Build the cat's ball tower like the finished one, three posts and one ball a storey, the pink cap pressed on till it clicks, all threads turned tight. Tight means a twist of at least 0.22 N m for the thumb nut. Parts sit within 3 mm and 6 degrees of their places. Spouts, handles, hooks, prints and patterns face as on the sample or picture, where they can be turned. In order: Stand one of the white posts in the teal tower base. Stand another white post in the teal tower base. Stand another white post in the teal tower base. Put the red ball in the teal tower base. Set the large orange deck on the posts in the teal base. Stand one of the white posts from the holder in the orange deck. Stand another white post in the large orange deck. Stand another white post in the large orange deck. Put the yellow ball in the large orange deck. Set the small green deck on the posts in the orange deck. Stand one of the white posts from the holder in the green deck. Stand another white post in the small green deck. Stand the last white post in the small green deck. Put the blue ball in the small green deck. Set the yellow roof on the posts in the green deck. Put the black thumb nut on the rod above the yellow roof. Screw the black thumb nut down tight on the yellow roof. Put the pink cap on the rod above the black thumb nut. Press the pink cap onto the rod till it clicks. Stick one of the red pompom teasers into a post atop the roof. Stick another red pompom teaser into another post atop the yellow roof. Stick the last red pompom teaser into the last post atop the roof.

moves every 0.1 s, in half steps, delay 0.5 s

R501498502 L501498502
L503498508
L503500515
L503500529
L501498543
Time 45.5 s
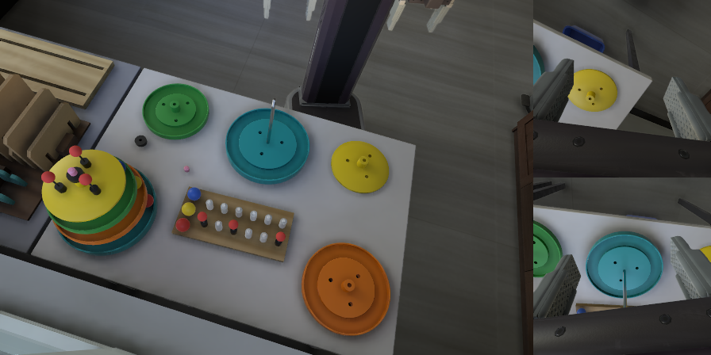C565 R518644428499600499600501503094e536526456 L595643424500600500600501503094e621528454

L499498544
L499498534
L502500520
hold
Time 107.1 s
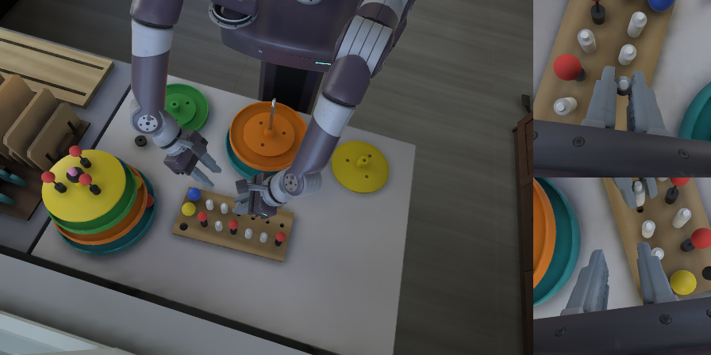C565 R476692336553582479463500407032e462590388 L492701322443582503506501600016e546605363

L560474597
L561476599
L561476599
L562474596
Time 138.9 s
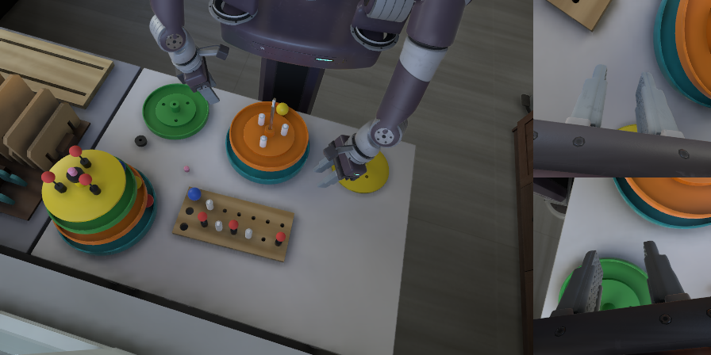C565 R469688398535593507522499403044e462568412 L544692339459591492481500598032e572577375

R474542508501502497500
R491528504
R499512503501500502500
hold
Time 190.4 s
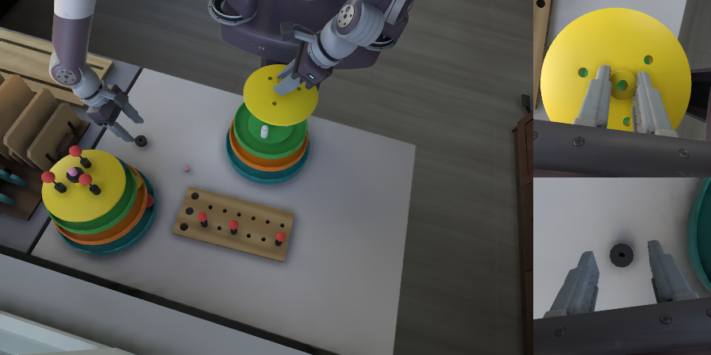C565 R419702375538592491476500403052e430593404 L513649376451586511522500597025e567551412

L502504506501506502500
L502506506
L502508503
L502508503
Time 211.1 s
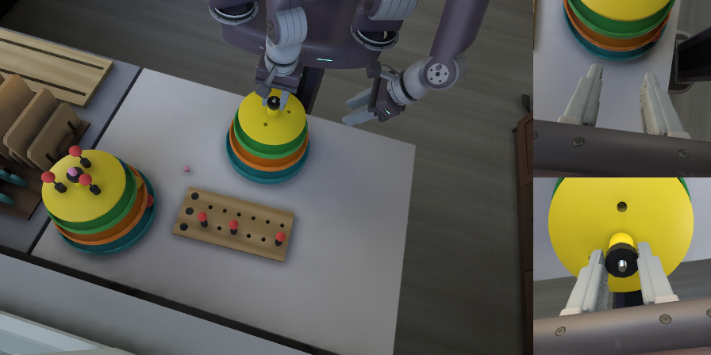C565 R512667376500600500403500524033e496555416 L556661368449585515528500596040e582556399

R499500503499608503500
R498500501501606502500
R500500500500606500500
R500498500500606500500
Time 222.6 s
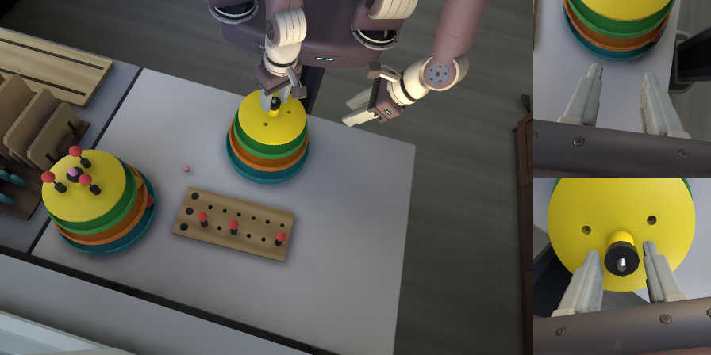C565 R512667377500600500420500440043e496555416 L556661368449585515528500596040e582556399

R499498503501386497500
R499500503502386499500
R498500501500386500500
R498498501500388500500
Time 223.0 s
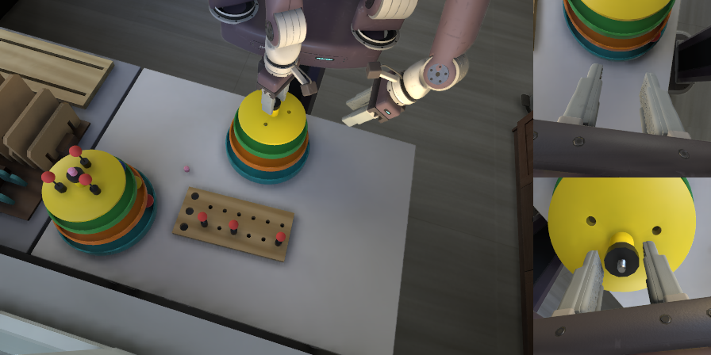C565 R512667376500600500449500414043e496555416 L556661368449585515528500596040e581556399

R499498503501388497500
R501498502501386497500
R499500503500386500500
R498498501500386500500
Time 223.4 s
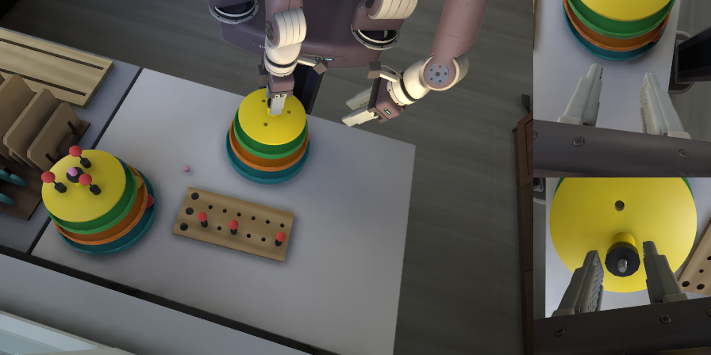C565 R512667376500600500528500404043e496555416 L556661368449585515528500596040e581556399

R498498501502386499500
R500498500502386499500
R499500503500386500500
R499500503499386498500
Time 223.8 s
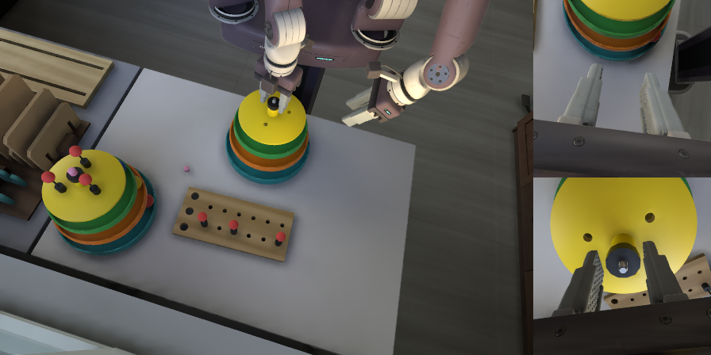C565 R512667377501600500589499455043e496555416 L556661368449585515528500596040e581556399

R499498503501386497500
R498498501502388499500
R498498501500388500500
R499498503499386498500
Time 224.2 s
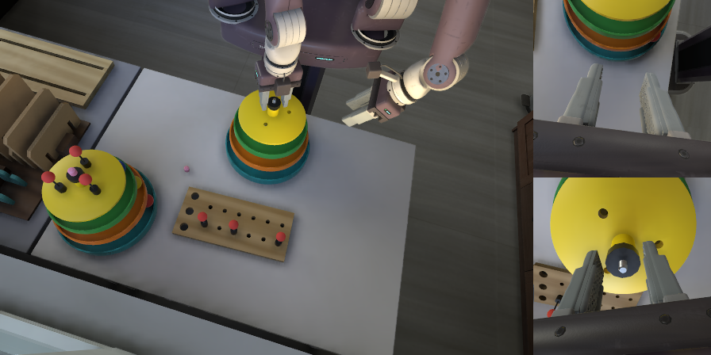C565 R512667376500600500594500535043e496555416 L556661368449585515528500596040e581556399

R499498503499386498500
R498498501500386500500
R500500500500386500500
R501500502502386499500
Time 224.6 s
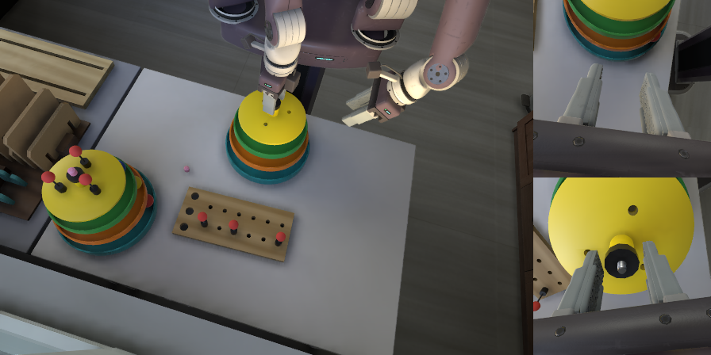C565 R512667376500600501538499592043e496555416 L556661368449585515528500596040e581556399

R499498503501386497500
R498498501501388497500
R498498501499388498500
R499500503500406500500
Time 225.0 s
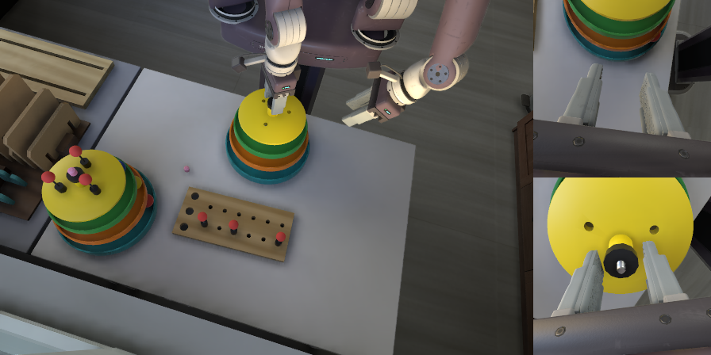C565 R512667377500600500458500591043e496555416 L556661368449585515528500596040e581556399

R499498503500450500500
hold
hold
R498500501500500500479
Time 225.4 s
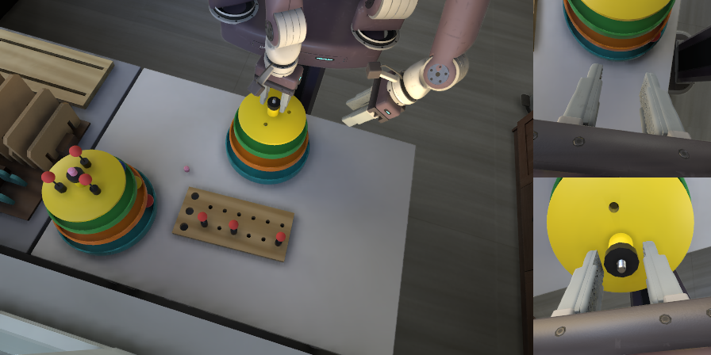C565 R512667376500600501405500532043e496555416 L556661368449585515528500596040e581556399

hold
hold
hold
R498500501500520500500
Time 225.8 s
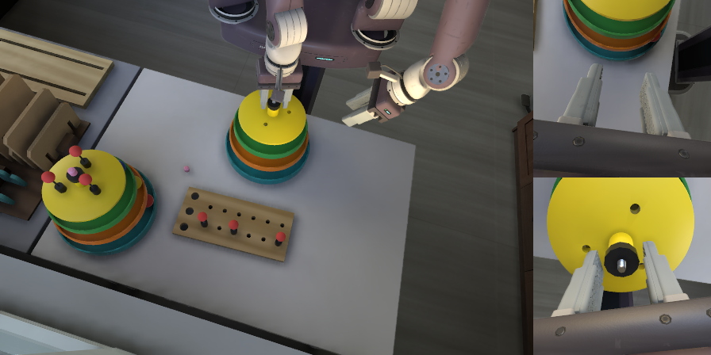C565 R512667376500600500401500489043e496555416 L556661368449585515528500596040e581556399

R498500501500564500500
R498500501498598501500
R498500501498612501500
R497500502499614503500
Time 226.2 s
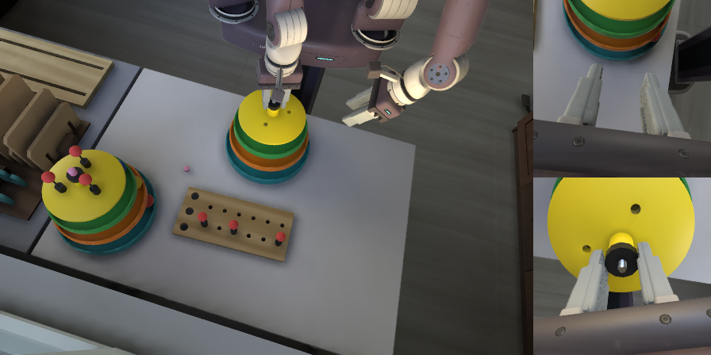C565 R512667376500600500401500489033e496555416 L556661368449585515528500596040e582556399

R497500502499614503500
R497500502499614503500
R497500502501612502500
R497500502501612502500
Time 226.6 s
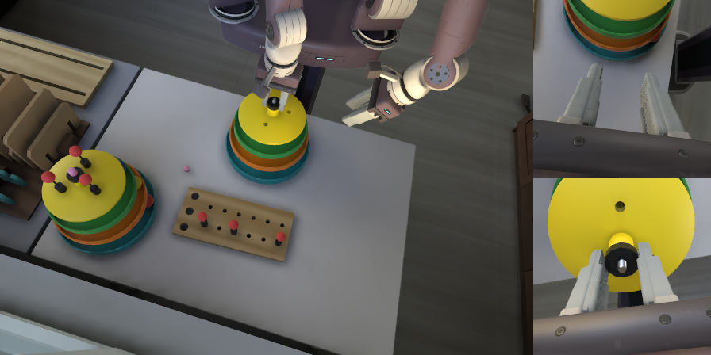C565 R512667376500600500407500538033e496555416 L556661368449585515528500596040e582556399

R497500502501614502500
R497500502501614502500
R497500502501614502500
R498500504501614502500
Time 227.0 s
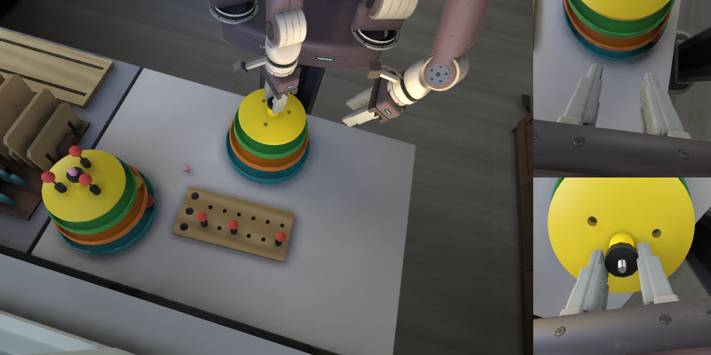C565 R512667376500600500465500594033e496555416 L557661368449585515528500596040e582556399

R498500504501614502500
R498500504501614502500
R498500504499614503500
R498500504499612503500
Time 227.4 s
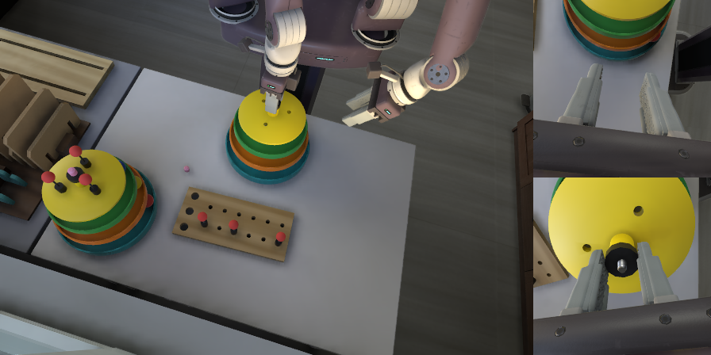C565 R512667376501600500544500590033e496555416 L557661368449585515528500596040e582556399

R498500504499612503500
R498500504501614502500
R498500504501614502500
R498500504501614502500
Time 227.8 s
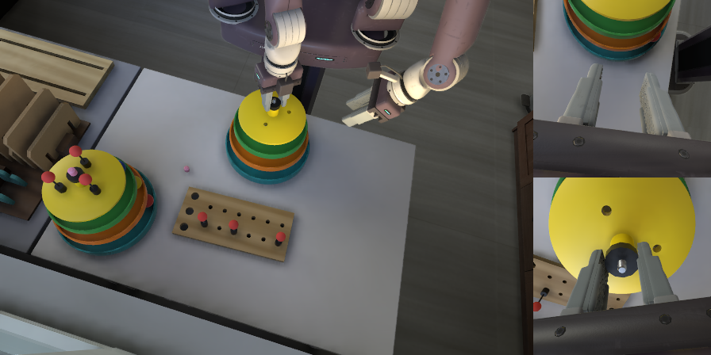C565 R512667376501600500596499528033e496555416 L556661368449585515528500596040e581556399

R498500504501614502500
R498500504501614502500
R498500504502614503500
R499500503502614503500
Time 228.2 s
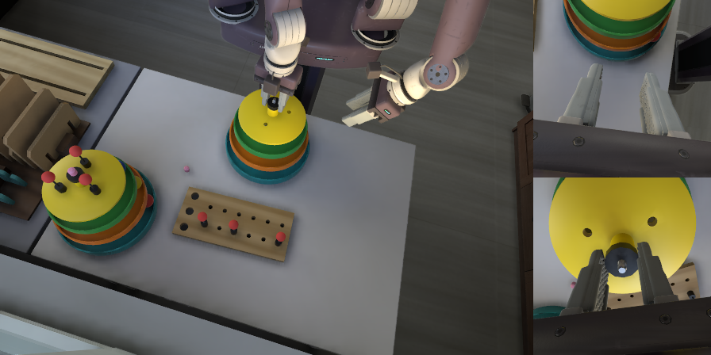C565 R512667376501600500586499449033e496555417 L556661368449585515528500596040e581556399

R499500503501612502500
R499500503500612500500
R499500503500614500500
R499500503500594500500
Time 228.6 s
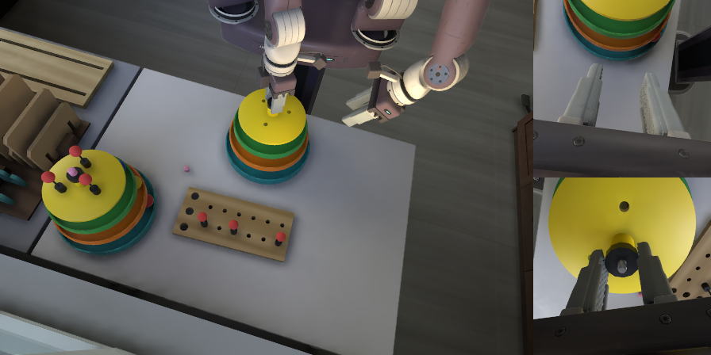C565 R512667376501600499522499402033e496555417 L556661368449585515528500596040e581556399

R498500501500550500500
R498500501500516500500
hold
hold
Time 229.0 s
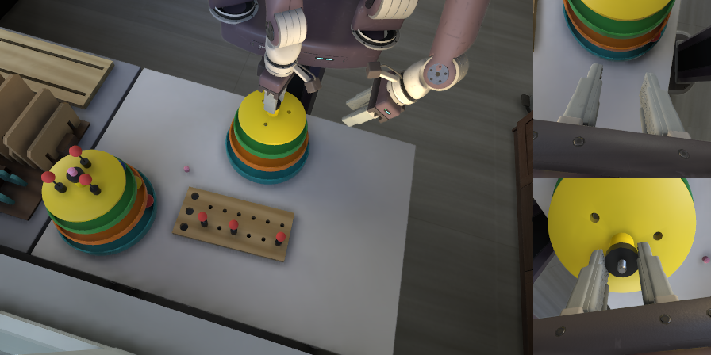C565 R512667376500600500444500417032e496555416 L556661368449585515528500596040e581556399

R498500501500500500510
hold
hold
R499498503
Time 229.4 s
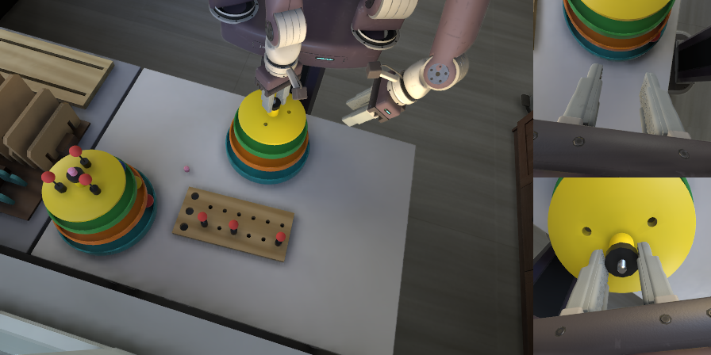C565 R512667376500600500420500440033e496555416 L556661368449585515528500596040e581556399

R499498503500478500500
R499498503500436500500
R498498501500402500500
R498498501500388500500
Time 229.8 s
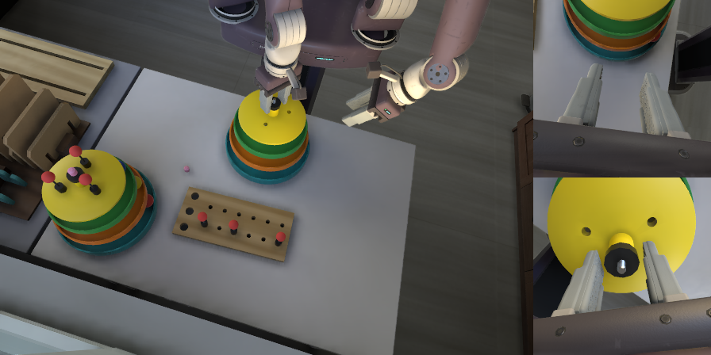C565 R512668376500600500420500440043e496555416 L556661368449585515528500596040e581556399

R499498503502386499500
R501500502502386499500
R501500502501388497500
R499498503501388497500
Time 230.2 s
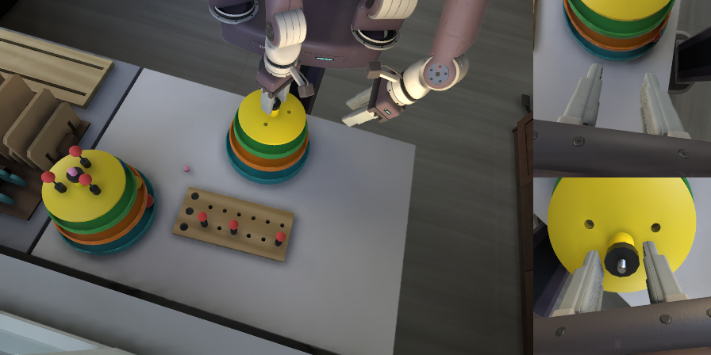C565 R512668377500600500441500419043e496555416 L556661368449585515528500596040e581556399

R498498501499386498500
R498498501500386500500
R499500503500386500500
R499500503502386499500
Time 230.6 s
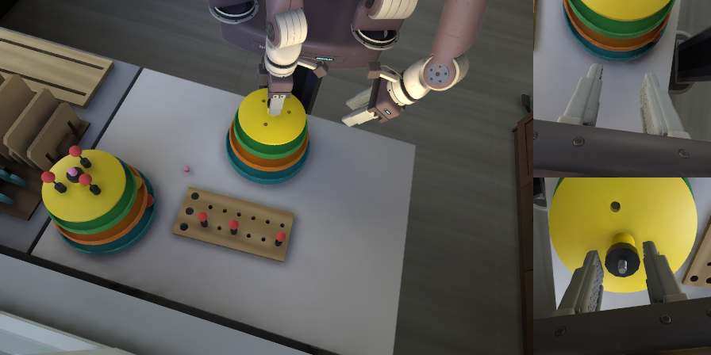C565 R512668376500600500519500402043e496555416 L556661368449585515528500596040e581556399

R498498501502386499500
R498498501502388499500
R499498503499388498500
R499500503499386498500
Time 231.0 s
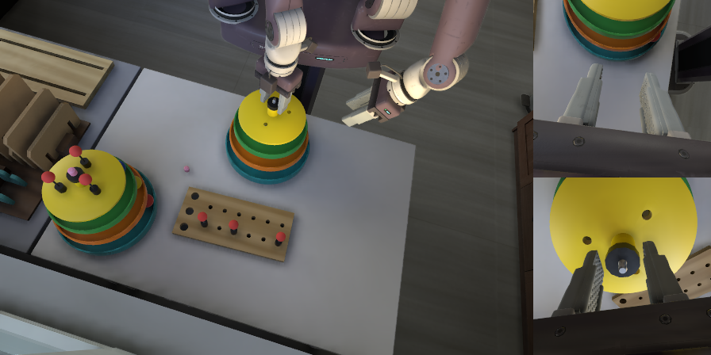C565 R512667376500600500584500446043e496555417 L556661368449585515528500596040e581556399

R499500503500386500500
R498498501500386500500
R498498501502386499500e501498494
R498498501502386499500
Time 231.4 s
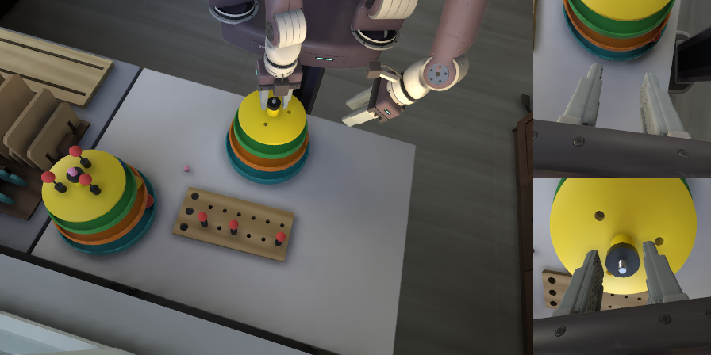C565 R512667376500600500597500525043e496555416 L556661368449585515528500596040e581556399

R501500502500386500500
R499500503499388498500
R499498503501388497500
R498498501501386497500
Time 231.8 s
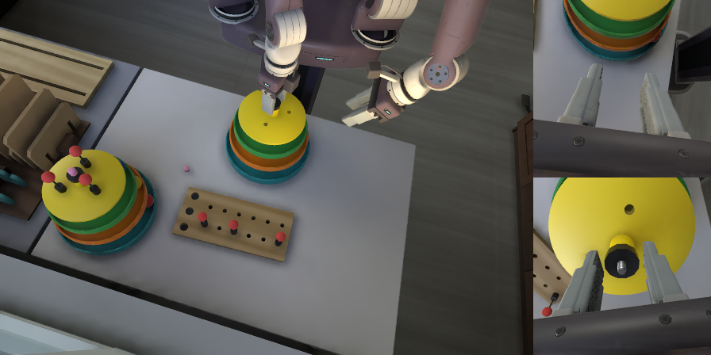C565 R512667376500600500547500588043e496555417 L556661368449585515528500596040e581556399

R498498501500386500500
R498498501500386500500
R501498502499386498500
R499500503501386497500
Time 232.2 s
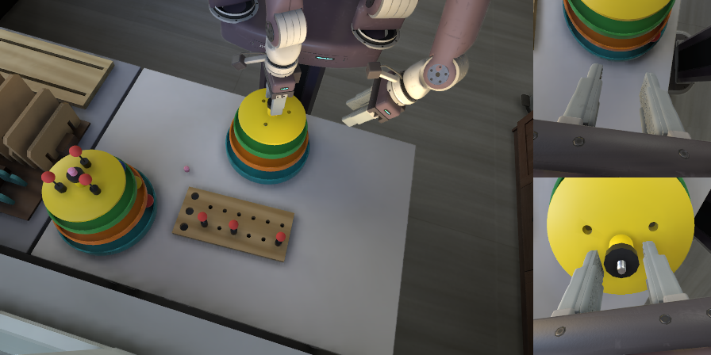C565 R512668377500600500468500595043e496555416 L556661368449585515528500596040e582556399

R499500503500408500500
R498498501500450500500
hold
hold
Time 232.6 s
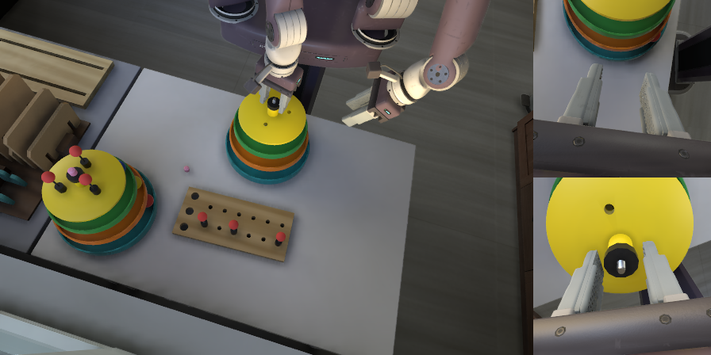C565 R512667376500600501409499541043e496555416 L556661368449585515528500596040e582556399

R499500503500502500479
hold
hold
R498498501
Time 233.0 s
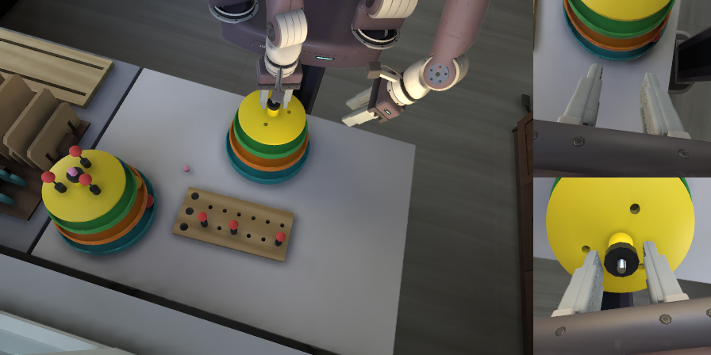C565 R512667377499600500401500489043e496555416 L556661368449585515528500596040e582556399

R498498501500520500500
R498498501500564500500
R498498501498598501500
R498498501498612501500
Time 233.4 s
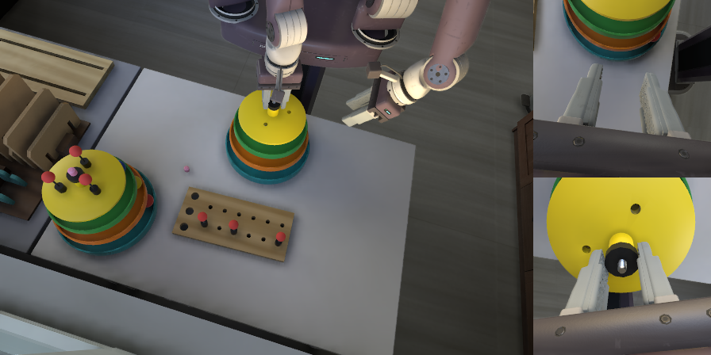C565 R512668377500600500401500489033e496555416 L556661368449585515528500596040e582556399

R498498501498614501500
R498498501499614503500
R497498502499612503500
R497498502499612503500
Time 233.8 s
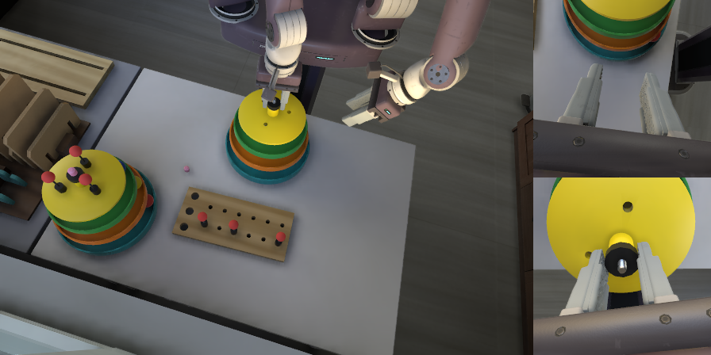C565 R512668377500600500402500519033e496555416 L556661368449585515528500596040e582556399

R497498502501614502500
R497498502501614502500
R497498502501614502500
R497498502501614502500
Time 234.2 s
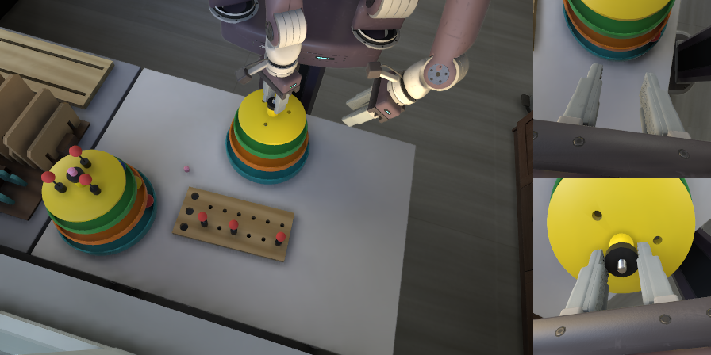C565 R513668376500600500447500585033e496555416 L556661368449585515528500596040e582556399

R498498504501614502500
R498498504501614502500
R498498504499614503500
R498498504499614503500
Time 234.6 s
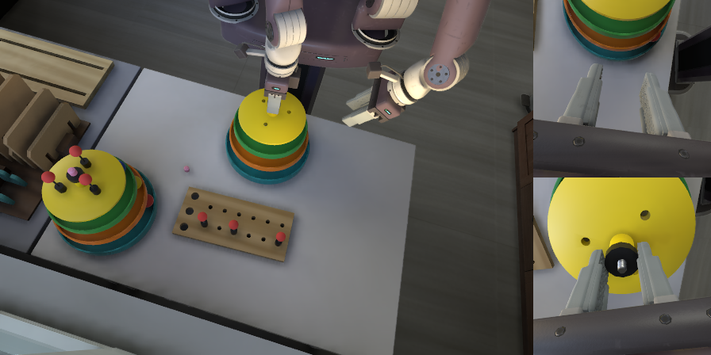C565 R513668376500600500525500597032e496555416 L557661368449585515528500596040e582556399

R498498504499612503500
R498498504499612503500
R498498504499614503500
R498498504501614502500
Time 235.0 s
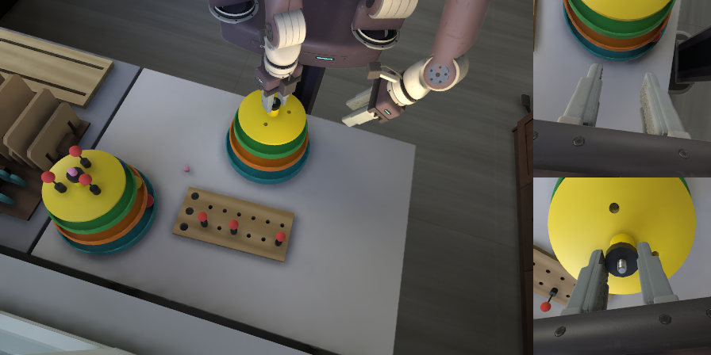C565 R512668376501600500588499547032e496555416 L556661368449585515528500596040e582556399

R498498504501614502500
R498498504501614502500
R499498503501614502500
R499498503501614502500
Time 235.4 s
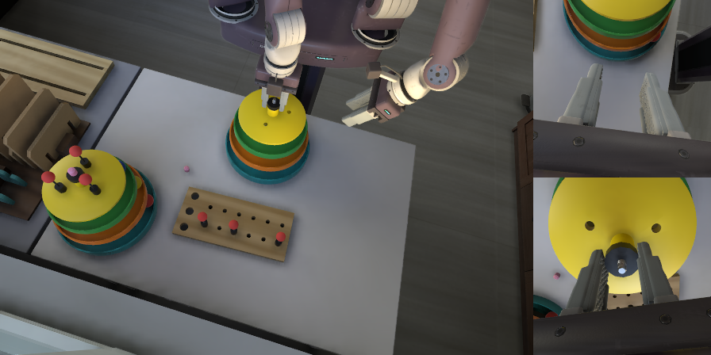C565 R512668376501600500595499468032e496555416 L556661368449585515528500596040e582556399

R499498503501614502500
R499498503501614502500
R499498503501614502500
R499498503501614502500
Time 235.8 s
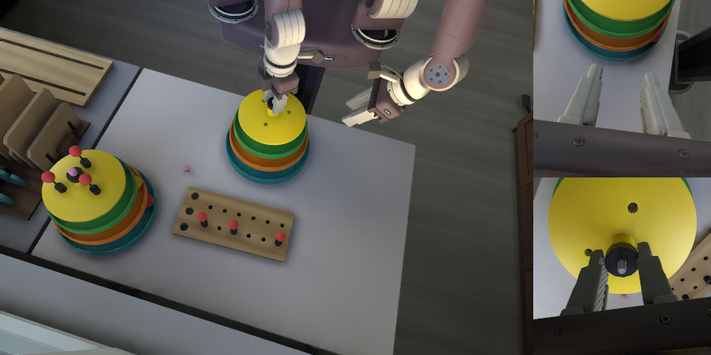C565 R512668376501600499541499409032e496555416 L556661368449585515528500596040e582556399

R499498503501592502500
R499498503500550500500
hold
hold
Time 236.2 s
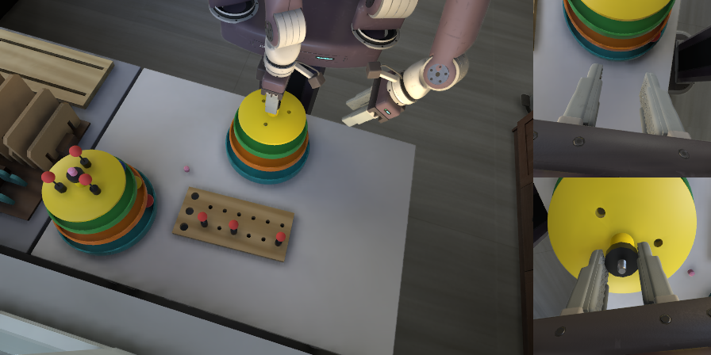C565 R512668376500600500462500408032e496555416 L556661368449585515528500596040e582556399

R498498501500500500510
hold
hold
hold
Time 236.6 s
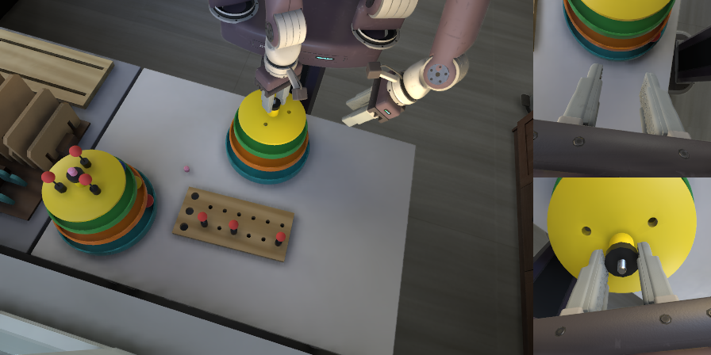C565 R512668376500600500420500440032e496555416 L556661368449585515528500596040e582556399

R499500503500494500500
R499500503500458500500
R499498503500416500500
R500498500499392498500
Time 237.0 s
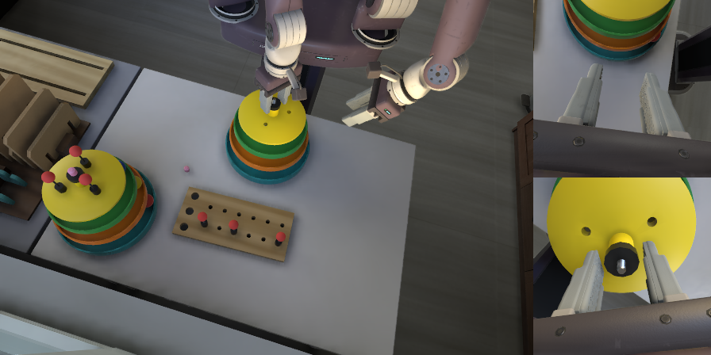C565 R512668376500600500420500440042e496555416 L556661368449585515528500596040e582556399

R500498500499388498500
R499500503501388497500
R499498503502386499500
R498498501500386500500
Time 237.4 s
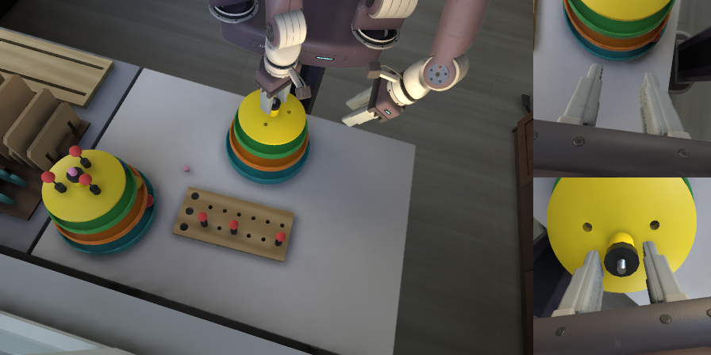C565 R512668377500600500434500425042e496556416 L556661368449585515528500596040e582556399

R498498501499386498500
R499500503502386499500
R499500503502386499500
R501498502500386500500
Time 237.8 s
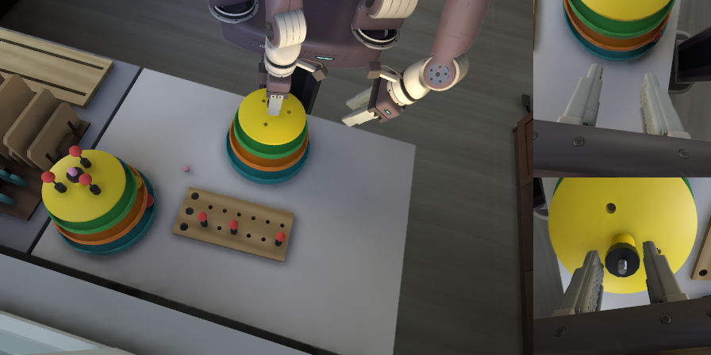C565 R512668377500600500508500400042e496555416 L556661368449585515528500596040e582556399

R498498501499388498500
R498498501502388499500
R499500503502386499500
R501500502500386500500
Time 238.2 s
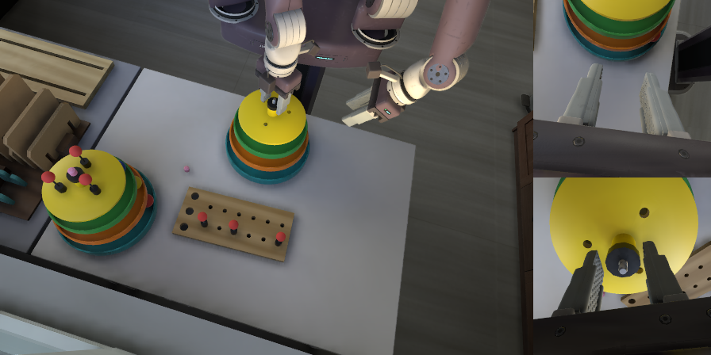C565 R512668377500600500579500438042e496555416 L556661368449585515528500596040e582556399

R499498503499386498500
R498498501501386497500
R498498501502386499500
R498500501500386500500
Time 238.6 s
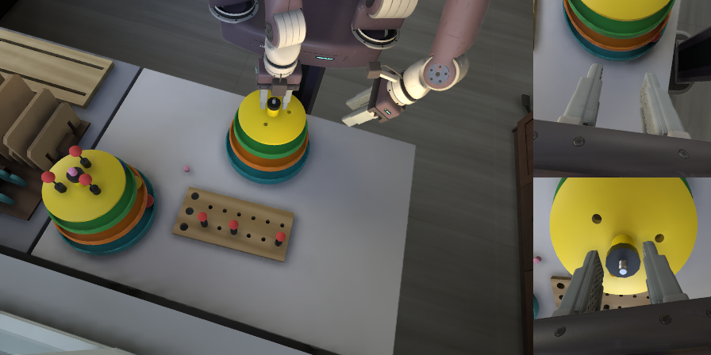C565 R512668376500600500599500515042e496555416 L556661368449585515528500596040e582556399

R499498503500386500500
R499498503499388498500
R498498501499388498500
R498500501500386500500
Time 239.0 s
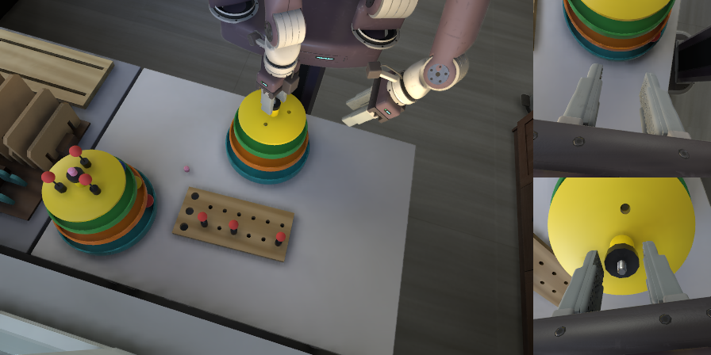C565 R512668376501600500556499583042e496555416 L556661368449585515528500596040e582556399

R499500503500386500500
R499498503502386499500
R499498503502386499500
R500498500501386497500
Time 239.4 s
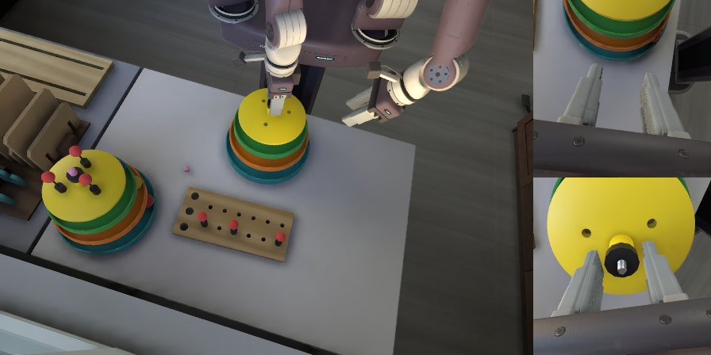C565 R512668376500600500478500598042e496556416 L556661368449585515528500596040e582556399

R498500501499392498500
R498498501499428498500
R499498503500470500500
hold
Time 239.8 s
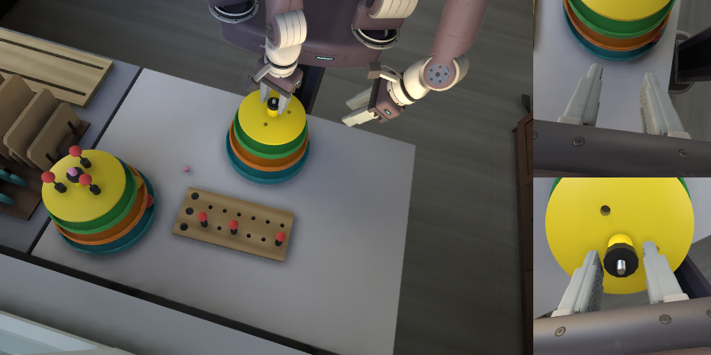C565 R512668377500600501413499550042e496556416 L556661368449585515528500596040e582556399

R499500503500500500479
hold
hold
R498498501
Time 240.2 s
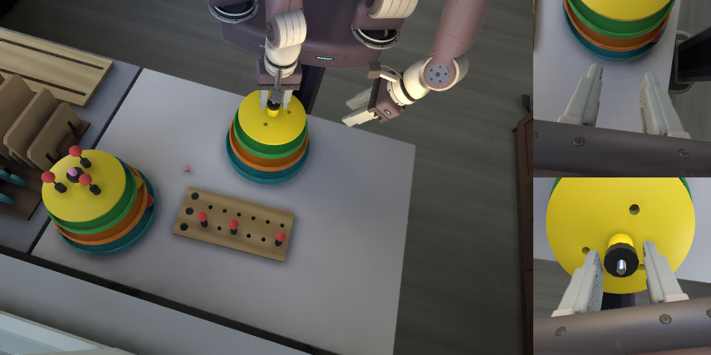C565 R512668376500600500401500489042e496556416 L556661368449585515528500596040e582556399

R498498501500506500500
R498498501500542500500
R498498501500584500500
R498498501498608501500
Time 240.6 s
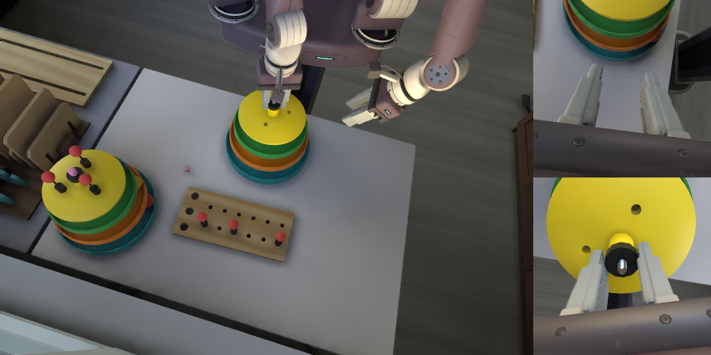C565 R512668377500600500401500489033e496556416 L556661368449585515528500596040e582556399

R498498501499614503500
R498498501499614503500
R498498501499614503500
R497498502501612502500
R497498502501612502500
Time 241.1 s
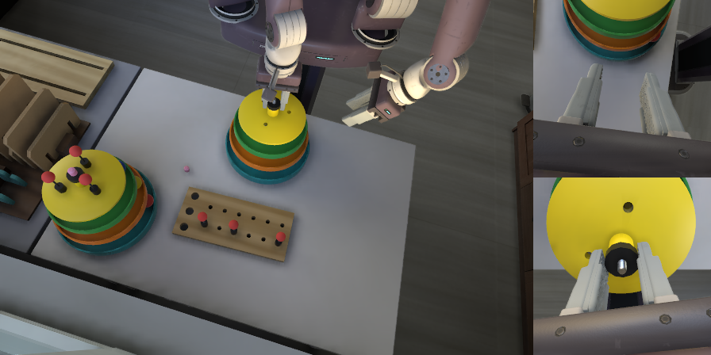C565 R512668377500600500402500518032e496556416 L556661368449585515528500596040e582556399

R497498502501614502500
R497498502501614502500
R497498502501614502500
R497498502501614502500
